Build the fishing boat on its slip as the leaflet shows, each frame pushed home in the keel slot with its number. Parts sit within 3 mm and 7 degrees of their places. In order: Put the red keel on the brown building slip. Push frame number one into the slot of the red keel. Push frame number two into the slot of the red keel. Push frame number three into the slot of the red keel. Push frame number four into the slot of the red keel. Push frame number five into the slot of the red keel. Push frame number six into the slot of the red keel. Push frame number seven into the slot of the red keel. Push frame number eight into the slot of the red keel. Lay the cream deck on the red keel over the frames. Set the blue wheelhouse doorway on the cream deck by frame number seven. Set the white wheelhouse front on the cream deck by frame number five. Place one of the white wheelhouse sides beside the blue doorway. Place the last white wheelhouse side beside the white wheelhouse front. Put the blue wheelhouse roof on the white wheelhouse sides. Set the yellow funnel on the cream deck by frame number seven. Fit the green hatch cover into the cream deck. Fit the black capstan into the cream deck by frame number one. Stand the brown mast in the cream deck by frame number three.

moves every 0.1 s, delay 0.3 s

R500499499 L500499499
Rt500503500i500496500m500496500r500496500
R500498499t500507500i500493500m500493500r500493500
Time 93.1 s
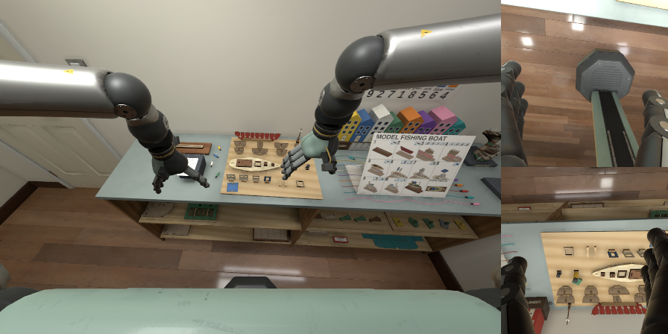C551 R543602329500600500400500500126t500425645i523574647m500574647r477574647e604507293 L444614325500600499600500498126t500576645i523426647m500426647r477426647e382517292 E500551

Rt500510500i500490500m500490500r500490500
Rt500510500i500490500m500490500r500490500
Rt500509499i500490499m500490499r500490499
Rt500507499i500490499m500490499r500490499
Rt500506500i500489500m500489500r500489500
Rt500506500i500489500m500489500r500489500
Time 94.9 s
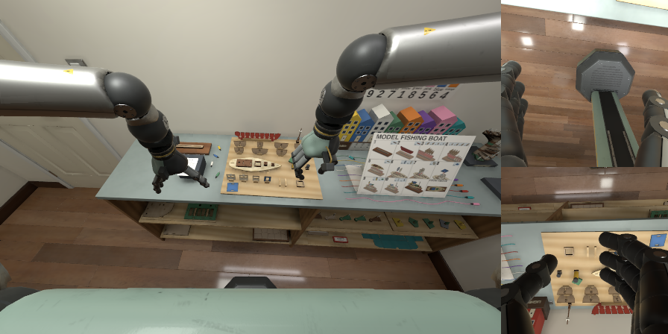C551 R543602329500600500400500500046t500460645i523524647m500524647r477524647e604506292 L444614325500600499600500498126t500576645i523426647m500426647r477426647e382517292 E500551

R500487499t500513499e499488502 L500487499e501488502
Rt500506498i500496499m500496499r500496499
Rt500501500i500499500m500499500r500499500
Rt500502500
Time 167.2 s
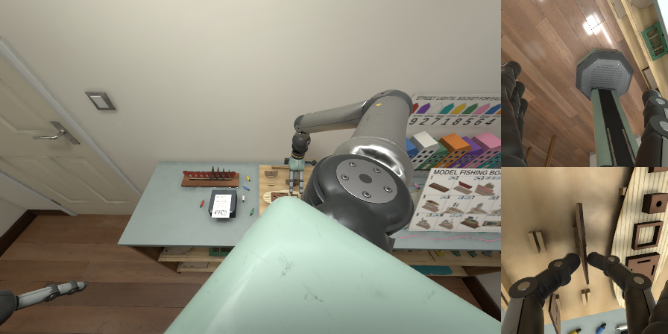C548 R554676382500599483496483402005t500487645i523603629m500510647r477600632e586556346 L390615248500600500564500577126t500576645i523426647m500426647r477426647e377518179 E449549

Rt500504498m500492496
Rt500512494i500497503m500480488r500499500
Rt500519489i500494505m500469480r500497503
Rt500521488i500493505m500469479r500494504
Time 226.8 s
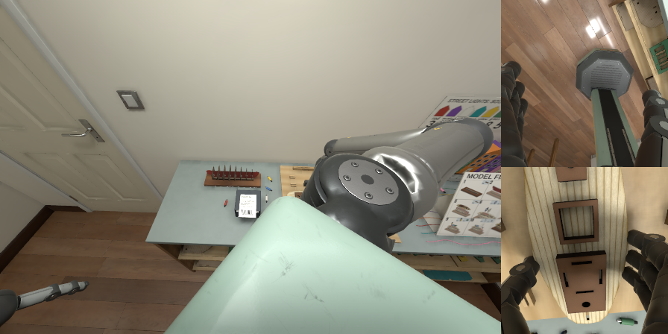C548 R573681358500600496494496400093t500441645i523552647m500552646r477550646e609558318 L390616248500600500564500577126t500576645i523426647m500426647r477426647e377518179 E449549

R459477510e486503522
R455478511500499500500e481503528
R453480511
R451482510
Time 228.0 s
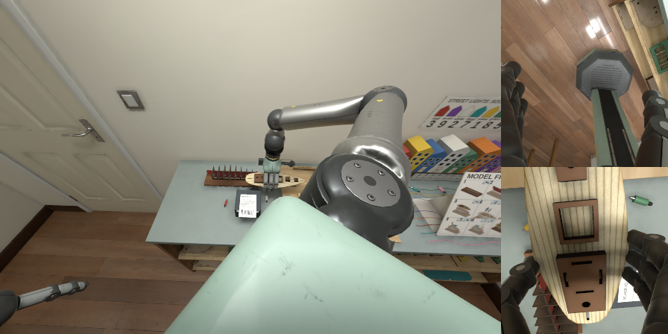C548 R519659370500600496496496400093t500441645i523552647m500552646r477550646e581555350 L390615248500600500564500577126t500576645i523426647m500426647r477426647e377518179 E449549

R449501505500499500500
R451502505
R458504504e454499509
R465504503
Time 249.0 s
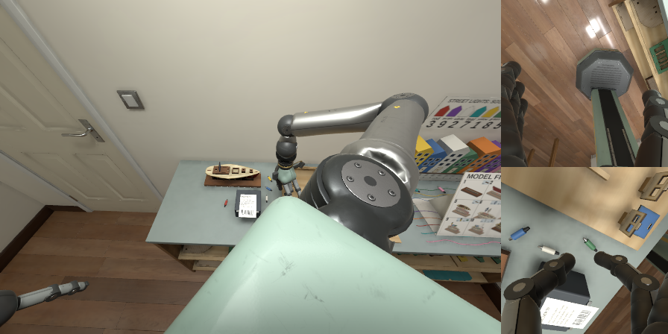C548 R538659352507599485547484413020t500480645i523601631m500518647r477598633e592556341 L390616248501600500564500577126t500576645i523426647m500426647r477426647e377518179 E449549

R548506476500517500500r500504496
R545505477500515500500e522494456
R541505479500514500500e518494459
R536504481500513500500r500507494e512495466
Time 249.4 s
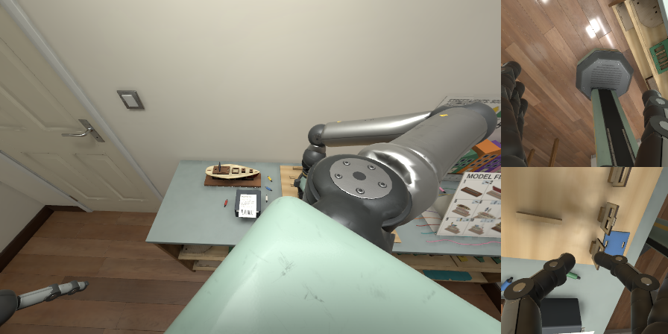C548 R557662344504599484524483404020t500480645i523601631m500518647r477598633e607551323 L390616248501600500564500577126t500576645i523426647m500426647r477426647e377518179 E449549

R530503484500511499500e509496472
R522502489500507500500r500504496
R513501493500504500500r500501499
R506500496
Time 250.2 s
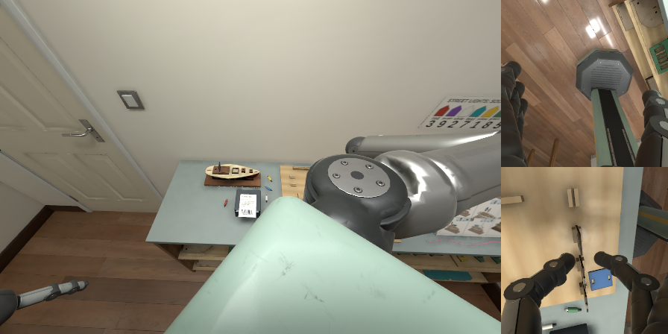C548 R581665332500599483495483402020t500480645i523601631m500518647r477601631e616547299 L390616248500600500564500577126t500576645i523426647m500426647r477426647e377518180 E449549

R500506498
R500513498501501500500
R500516499
R500517499t500502500i500502498m500498500r500502498e499510506
R500515499t500506500m500495500e499510505
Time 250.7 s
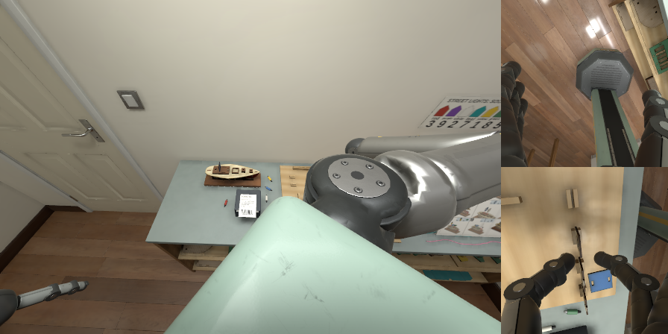C548 R581666332500599483495483402020t500480645i523601631m500518647r477601631e616547300 L390616248500600500564500577126t500576645i523426647m500426647r477426647e377518180 E449549

R500511498m500494500
R500505498t500506500m500494500
R500501499t500506500m500494500
Rt500506500m500494500
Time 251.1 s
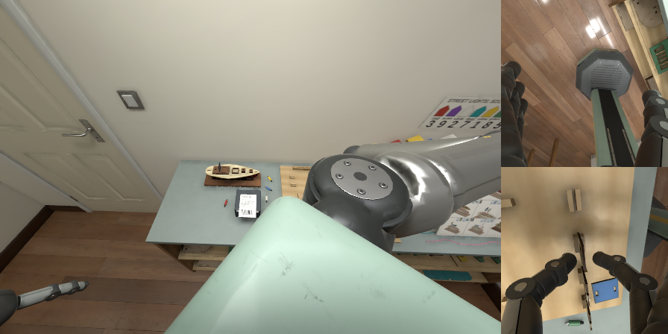C548 R581674332499599484494484402014t500483645i523600631m500516647r477600631e616551302 L390615248500600500564500577126t500576645i523426647m500426647r477426647e377518179 E449549

Rt500506500m500494500
Rt500502499m500497499
Rt500509496i500501499m500486493r500501499
Rt500517491i500498502m500474485r500498502
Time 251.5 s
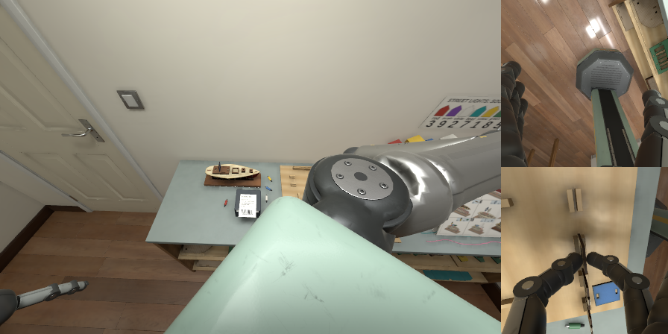C548 R581675332500599484494484402001t500490645i523600631m500509647r477600632e615552303 L390615248500600500564500577126t500576645i523426647m500426647r477426647e377518179 E449549

Rt500522487i500495504m500467478r500495504
Ri500493505m500468479r500494505
R501495498t500521488i500493505r500493505
R501491498i500493505r500494504
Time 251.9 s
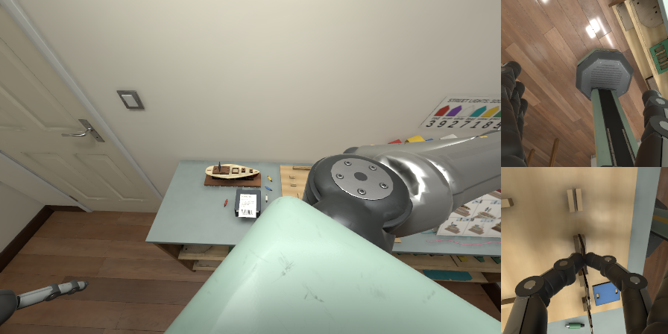C548 R581675332499599484494484402000t500492645i523599632m500507646r477599633e615552303 L390615248500600500564500577126t500576645i523426647m500426647r477426647e377518179 E449549

R500486499i500493504
R499481500i500493504r500495503
R494478504500496500500i500495503r500494503e500493499
R486479510500492500500i500494503r500494503e498496508
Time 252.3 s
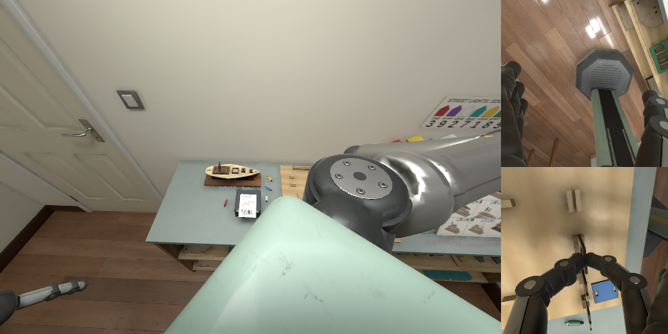C548 R581673332500599484494484402000t500493644i523590639m500507646r477590639e616551302 L390615248500600500564500577126t500576645i523426647m500426647r477426647e377518179 E449549

R477481516500489500500r500495503e494500520
R470481520500486500500r500495503
R464482523500484500500i500496502
R460483524500482500500e478498546
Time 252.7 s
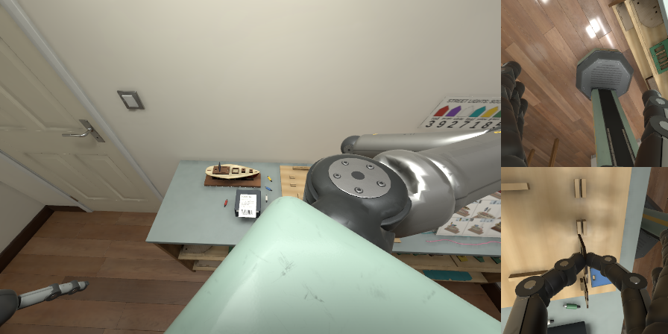C548 R578665334500599484499484401000t500493644i523584642m500507646r477584642e616548302 L390616248500600500564500577126t500576645i523426647m500426647r477426647e377518180 E449549

R456485525500481500500e472495551
R455487524500481500500e469499549
R453488523500481500500
R453489523500482500500
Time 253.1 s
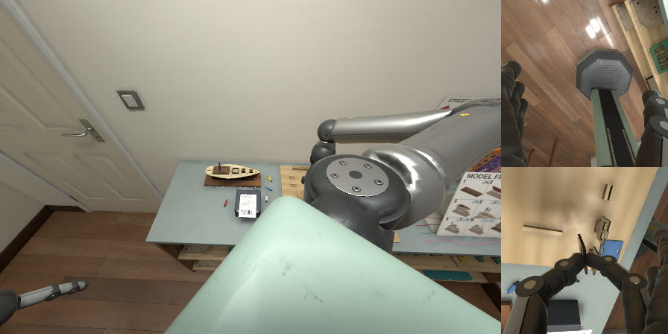C548 R561657346505599485526484405000t500493644i523579645m500507646r477580645e610547317 L390616248500600500564500577126t500576645i523426647m500426647r477426647e377518179 E449549

R453491523500482500500
R453492522500482500500
R460493518500485500500
R472495512500489500500
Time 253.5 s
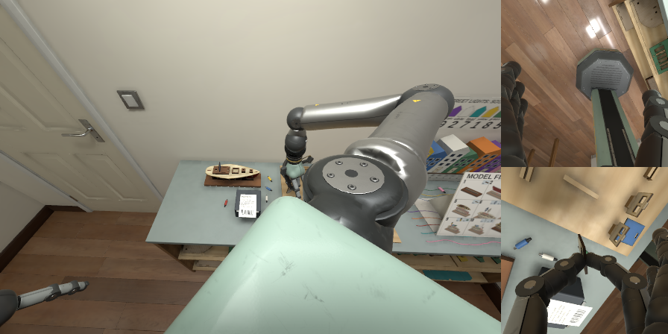C548 R541652356509599486552484416000t500493644i523578645m500507646r477580645e596549337 L390616248500600500564500577126t500576645i523426647m500426647r477426647e377518179 E449549

R478497509501491500500
R478497509501491500500e478503515
R473496512500490500500e471498517 Le500499502
R462496517500486500500e460494521
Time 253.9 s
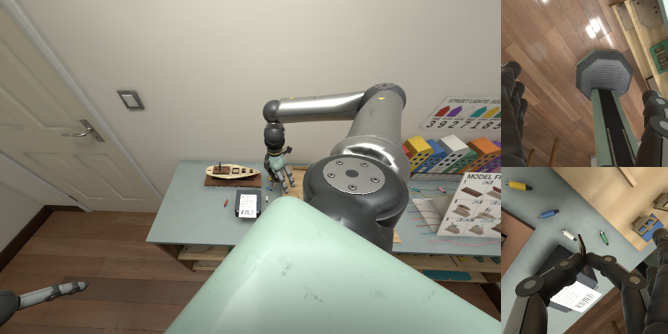C548 R525650364512599488568483429000t500493644i523578645m500507646r477580645e582554349 L390616248500600500564500577126t500576645i523426647m500426647r477426647e378518179 E449549

R452496522501482500500e448490524
R450497522501481500500e443485521 Le500500501
R451498522500481500500e440483516
R452498522500481500500e441485512
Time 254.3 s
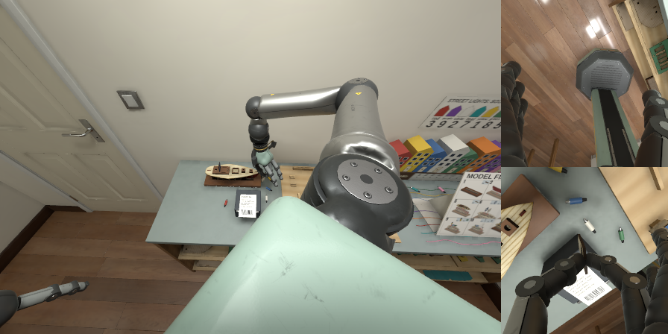C548 R511649371513599490581484443000t500493644i523578645m500507646r477580645e569554357 L390615248500600500564500577126t500576645i523426647m500426647r477426647e377518179 E449549

R454500521501482500500e443492507
R456502519501482501500e447497503
R459503517501484501500
R465504514501486501500
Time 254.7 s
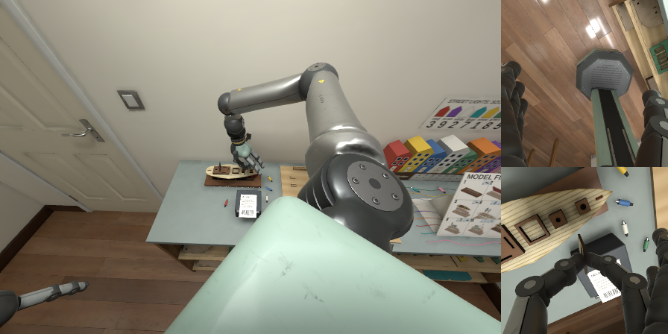C548 R490649381516599494593483468000t500493644i523578645m500507646r477580645e545547364 L391616248500600500564500577126t500576645i523426647m500426647r477426647e378518179 E449549

R474506511500489500500
R482504507500492500500
R491503503
R498501500501499501500
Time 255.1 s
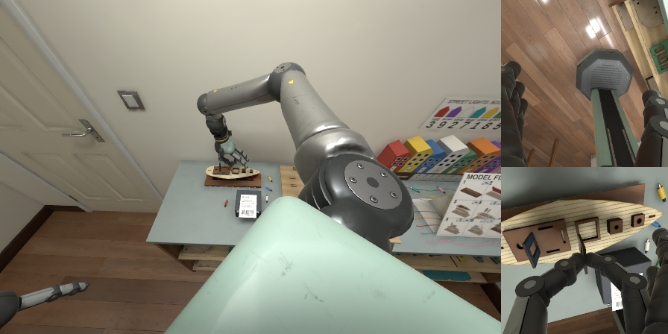C548 R475651388516599498598483489000t500493644i523578645m500507646r477580645e524547365 L391616247500600500564500577126t500576645i523426647m500426647r477426647e378518179 E449549

hold
hold
hold
R500501500500500499500
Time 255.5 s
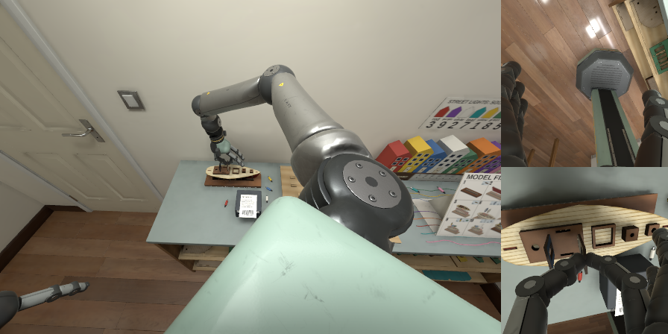C548 R469653390516599499599484496000t500493644i523578645m500507646r477580645e518548364 L391616247500600500564500577126t500576645i523426647m500426647r477426647e378518179 E449549

R499502501
R500503499
R501503498
R501503498
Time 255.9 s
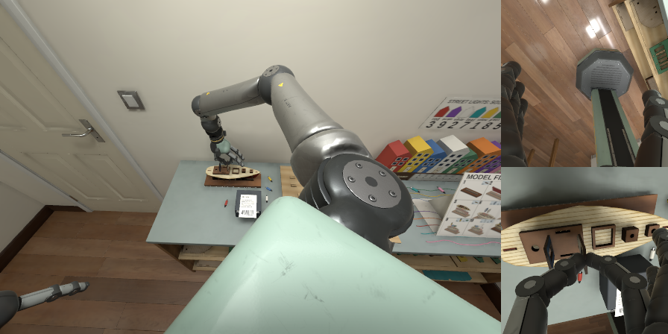C548 R469654391517599499598483496000t500493644i523578645m500507646r477580645e517548364 L391616247500600500564500577126t500576645i523426647m500426647r477426647e378518179 E449549

R501502498
R501501498
hold
hold
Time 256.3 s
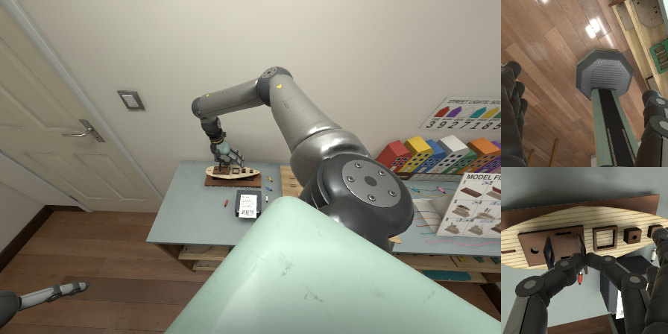C548 R469655391517599499598483496000t500493644i523578645m500507646r477580645e517549364 L391616247500600500564500577126t500576645i523426647m500426647r477426647e378518179 E449549

hold
Rt500520489m500467478r500500499
R500501499
R500504499
R501504499t500510495m500482491r500500501
Rt500501500m500499500r500500501
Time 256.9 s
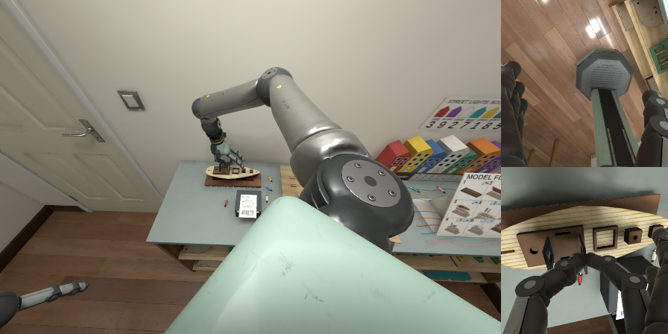C548 R469656390517599499598483496000t500493644i523578645m500507646r477579645e517550364 L391616247500600500564500577126t500576645i523426647m500426647r477426647e378518179 E449549

R501499499t500499500m500501500
hold
R501499499t500499499m500500499
hold
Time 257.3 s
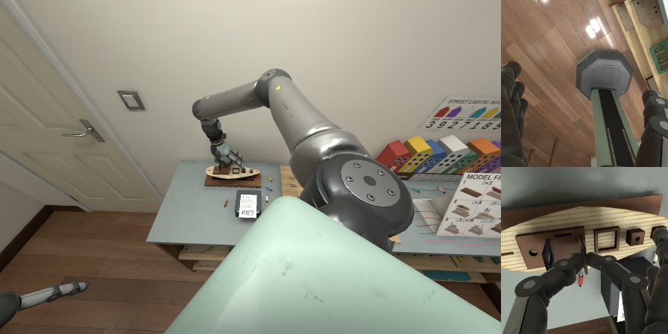C548 R469657391517599499598483496000t500492644i523578645m500508647r477580645e516550364 L391616247500600500564500577126t500576645i523426647m500426647r477426647e378518179 E449549

Rt500495500i500502499m500504500r500501499
Rt500491501i500513493m500507500r500511494
Rt500491501i500514492m500507500r500513492
Rt500495501i500514492m500504500r500513492
Rt500498500i500512491r500509494
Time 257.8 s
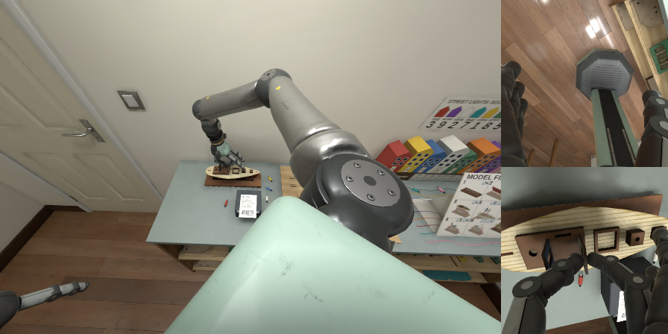C548 R469657390517599499598483496001t500490644i523578645m500510647r477579645e516550364 L391616247501600500564500577126t500576645i523426647m500426647r477426647e378518179 E449549

Ri500511492r500509493
hold
R500495499i500505496
R500490499r500504497
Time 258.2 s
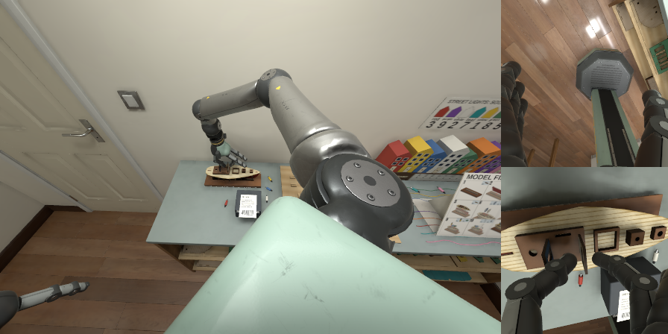C548 R469657390517599499598483496016t500483645i523593637m500516647r477593637e516550364 L391616247500600500564500577126t500576645i523426647m500426647r477426647e378518179 E449549

R501484499
R502481498t500498500m500502500r500504496
R507481495500503499500r500503497
R514485491500508499500
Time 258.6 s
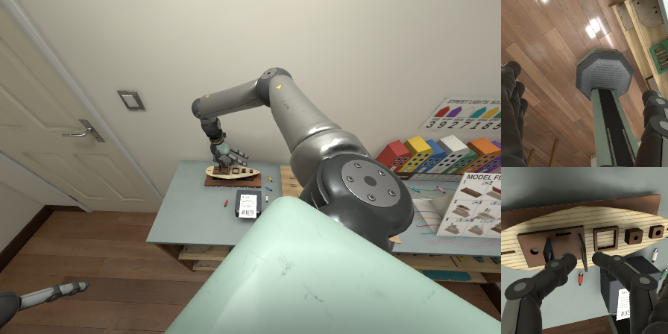C548 R469656391517599499598483496016t500482645i523602630m500516647r477597634e517549364 L391616247500600500564500577126t500576645i523426647m500426647r477426647e378518179 E449549

R521489487500512500500e521491502
R526492484500514500500r500501499e525488501
R532496481500516500500
R536498478499518500500
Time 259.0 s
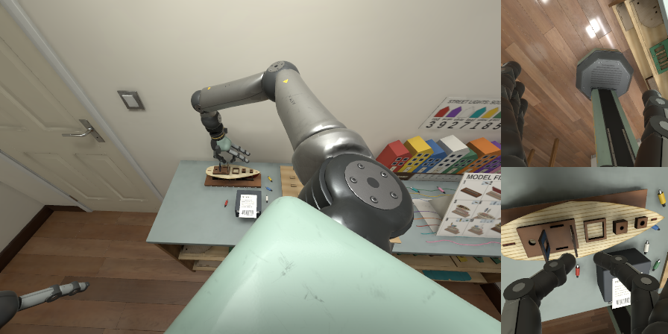C548 R472648389518598499598482490019t500481645i523603629m500518647r477602630e522546364 L391616247501600500564500577126t500576645i523426647m500426647r477426647e378518179 E449549

R539501476499519500500
R541504475500519500500
R543505474500519500500
R545506473500519500500
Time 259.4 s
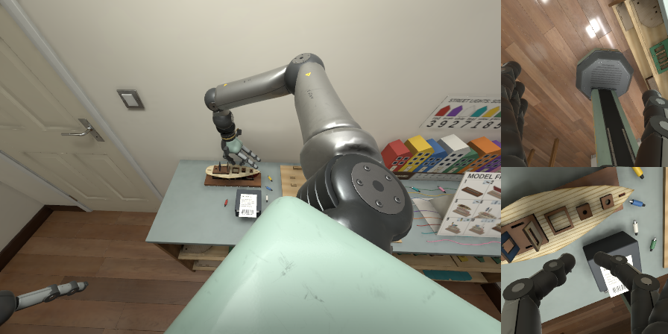C548 R483645382517599496594483471019t500481645i523603629m500518647r477602629e537542365 L391615247501600500564500577126t500576645i523426647m500426647r477426647e378517178 E449549

R545508472499518500500
R547509471499518500500
R546510472500519500500
R546511472500519500500
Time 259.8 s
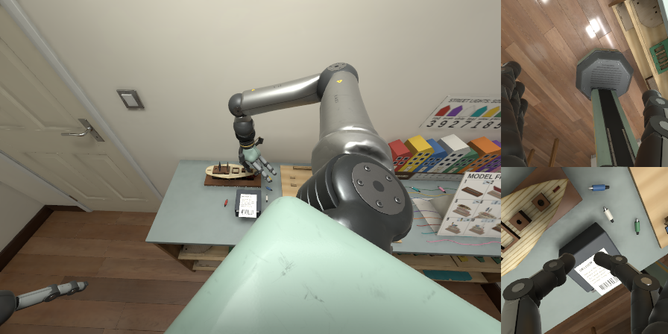C548 R503647370514599491580483442019t500481645i523603629m500518647r477602629e559547361 L391615247501600500564500577126t500576645i523426647m500426647r477426647e378518178 E449549

R545511472500518500500
R545511472500518500500e542505467
R546511472500519499500e539496465
R544510474500519499500e534488466
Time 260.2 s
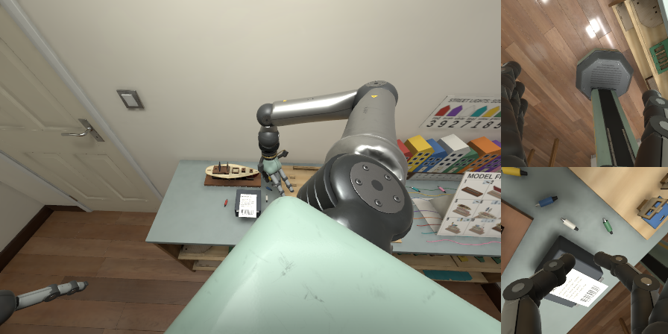C548 R523652358510599487560484422019t500481645i523603629m500518647r477602629e581554350 L390615248501600500564500577126t500576645i523426647m500426647r477426647e378518179 E449549

R542510475500519500500e530486466
R540510476500518500500
R537509477500518500500
R533509479500517500500
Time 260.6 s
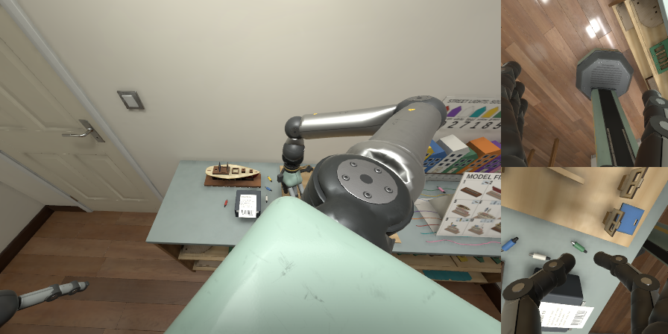C548 R542658347506599485536483408019t500481645i523603629m500518647r477602629e599554334 L390616248500600500564500577126t500576645i523426647m500426647r477426647e377518179 E449549

R527507482500515500500
R523506485500513500500
R515504490500509500500e509499481
R509502494500505500500
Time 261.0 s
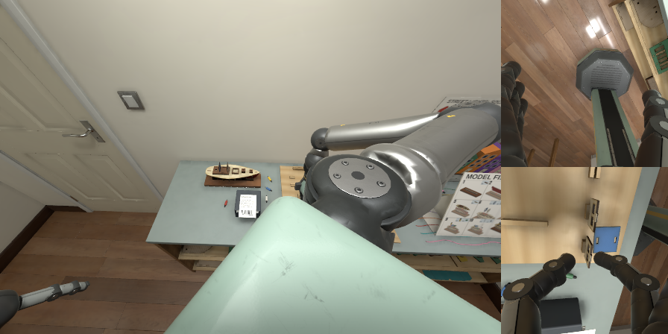C548 R558663338502599483509483402019t500481645i523603629m500518647r477602629e609550319 L390616248500600500564500577126t500576645i523426647m500426647r477426647e377518180 E449549

R504500497500503500500
hold
hold
R500507498501499500500
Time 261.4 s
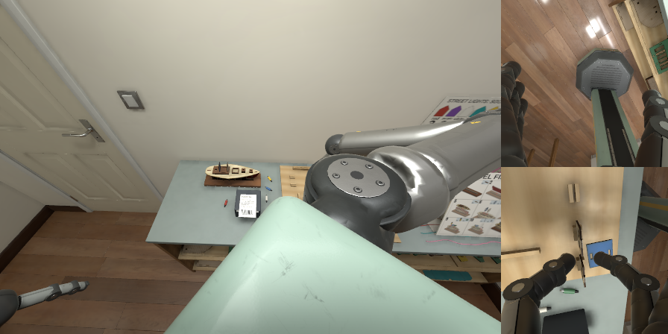C548 R565664334500599483496483402019t500481645i523603629m500518647r477602629e613548310 L390616248501600500564500577126t500576645i523426647m500426647r477426647e377518180 E449549

R500516498
R500519498
R500518498500500501500t500501500m500498500
R500514499t500505500m500495500e498507506
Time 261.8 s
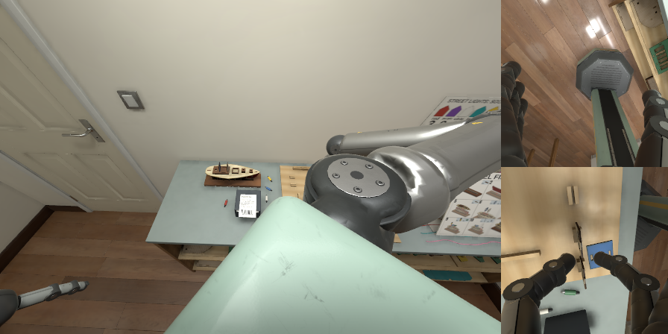C548 R566665333500599484494484402019t500481645i523603629m500518647r477602629e613548310 L390616248500600500564500577126t500576645i523426647m500426647r477426647e377518179 E449549

R501510499e498505505
R501505498m500495500e500503503
Rt500505500m500495500
Rt500505500m500495500
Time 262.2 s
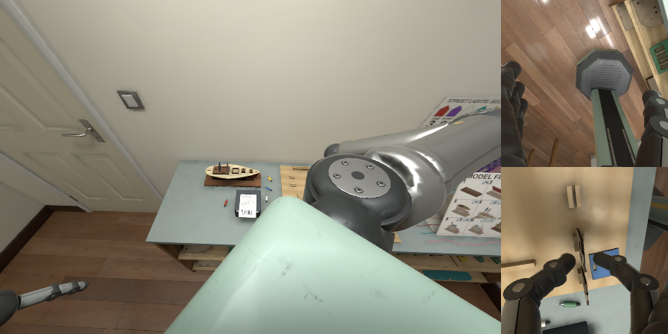C548 R566673333499599484495483402017t500482645i523603629m500516647r477602629e611551314 L390616248500600500564500577126t500576645i523426647m500426647r477426647e377518179 E449549

Rm500495500
Rt500505500m500495500
Rt500505500m500495500
R500499499t500501500m500498499
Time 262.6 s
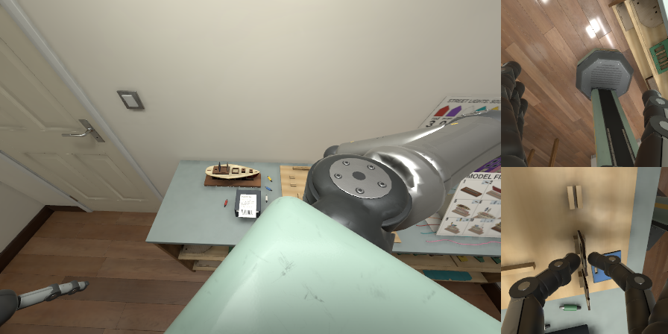C548 R566675333499599484495484401005t500487645i523603629m500511647r477602629e611552315 L390616248500600500564500577126t500576645i523426647m500426647r477426647e377518179 E449549

Rt500507496i500498501m500486493r500497502
Rt500515491i500495504m500474484r500495504
Rt500521487i500494505m500467478r500494505
Rt500520488i500494505m500469479r500494505
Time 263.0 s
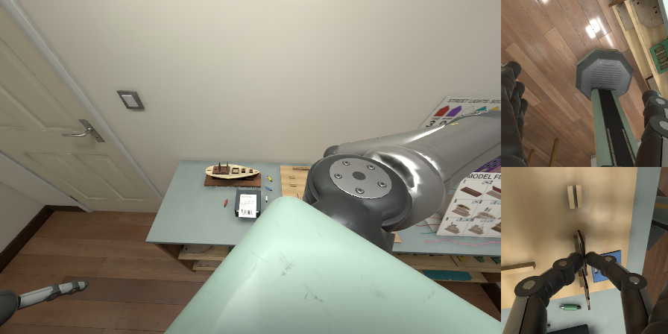C548 R566675333499599484495484401000t500490645i523603629m500508648r477602629e611552315 L390616248500600500564500577126t500576645i523426647m500426647r477426647e377518179 E449549

Rt500520489i500494505m500468479r500494505
Rt500519490i500493505r500493505
Ri500493505r500493504
Ri500493504r500493504
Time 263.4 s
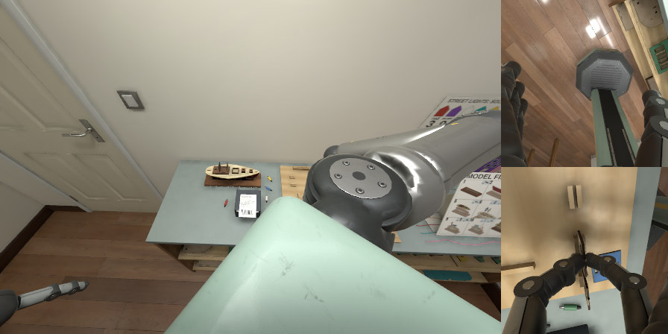C548 R566675333499599484495484401000t500492644i523598633m500506646r477597633e611552315 L390616248500600500564500577126t500576645i523426647m500426647r477426647e377518179 E449549

Ri500493504r500493504
R500495499r500494504
R500490499i500494503r500494503
R500484499r500493503
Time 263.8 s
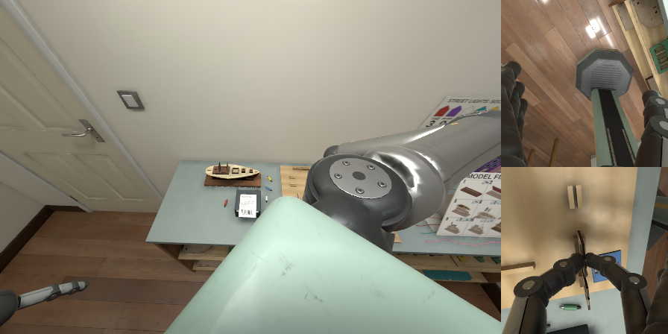C548 R566675333499599484495484401000t500492644i523589640m500506646r477588639e611552315 L390616248500600500564500577126t500576645i523426647m500426647r477426647e377518179 E449549

R499480500i500495502
R493478505e501498497
R485478513i500497501r500499501
R477479519
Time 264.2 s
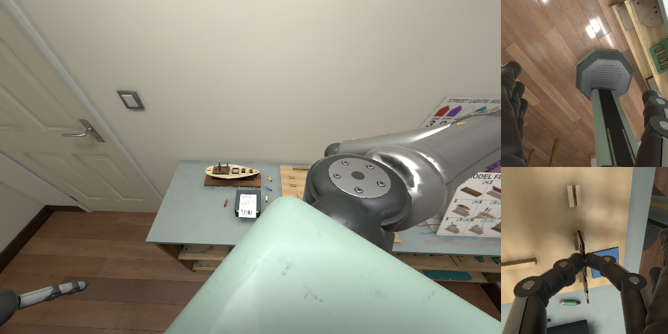C548 R566671333499599484495484401000t500492644i523582643m500506646r477581643e612550313 L390616248500600500564500577126t500576645i523426647m500426647r477426647e377518179 E449549

R470481522
R462482522500499500500e481507533
R458482523e477504537
R456483523e473501540
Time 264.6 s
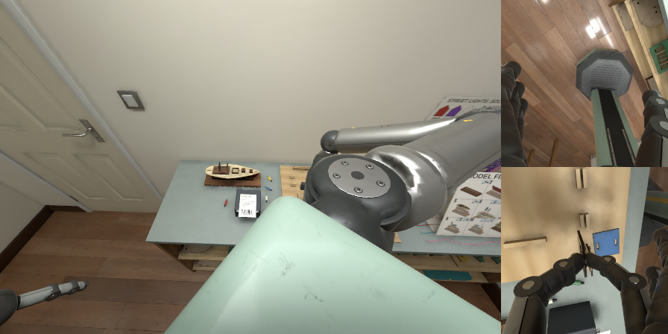C548 R561663337499599484495484401000t500492644i523578645m500506646r477578645e611549316 L390615248500600500564500577126t500576645i523426647m500426647r477426647e377518180 E449549

R453485521e469504540
R452487520
R452489520
R452490520500499500500
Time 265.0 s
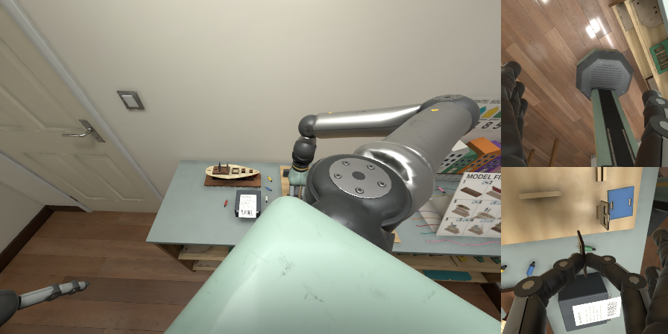C548 R544655347499599484496484401000t500492644i523578645m500506646r477578645e602551331 L390616248500600500564500577126t500576645i523426647m500426647r477426647e377518179 E449549

R451491520
R450492520
R450493520
R451495520
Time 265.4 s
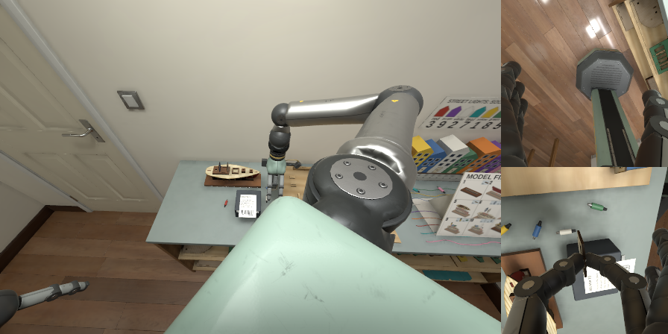C548 R524651357499599484496484401000t500492644i523578645m500506646r477578645e586553346 L390616248500600500564500577126t500576645i523426647m500426647r477426647e377518179 E449549

R451497520e449498522
R451499520e446490518 Le500501501
R451499521e443485515 Le500502501
R454501520e444486509
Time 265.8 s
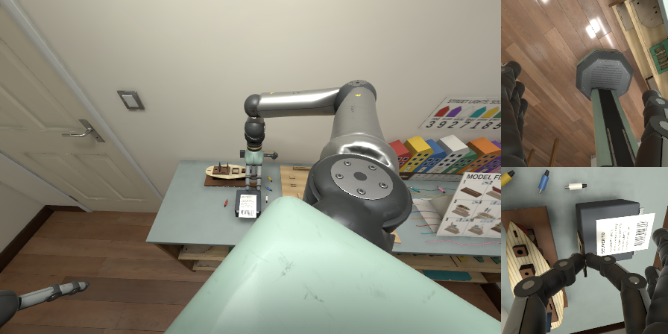C548 R502648366499599483496483401000t500492644i523578645m500506646r477578645e566555358 L390616248500600500564500577126t500576645i523426647m500426647r477426647e377518179 E449549

R458503520e448492506
R465505518e454499502
R471507515
R481507511
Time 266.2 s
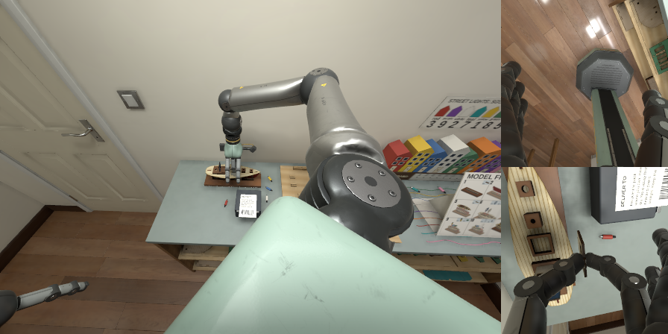C548 R478648377499599483496483402000t500492644i523578645m500506646r477578645e543549364 L391615248500600500564500577126t500576645i523426647m500426647r477426647e378518179 E449549

R490505507
R497503503
R500500500501500500500
hold
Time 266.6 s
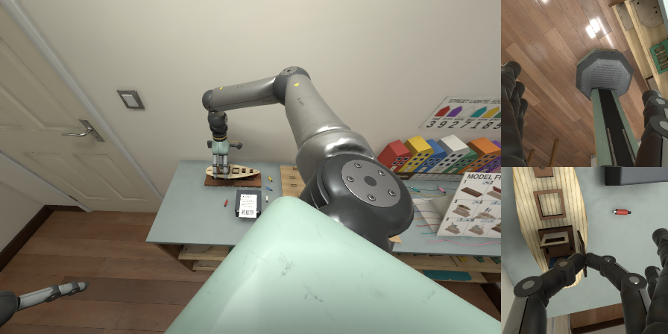C548 R465651384499599483496483402000t500492644i523578645m500506646r477578645e527550365 L391616247500600500564500577126t500576645i523426647m500426647r477426647e378518179 E449549

hold
R502500501
R503502504
R502503503
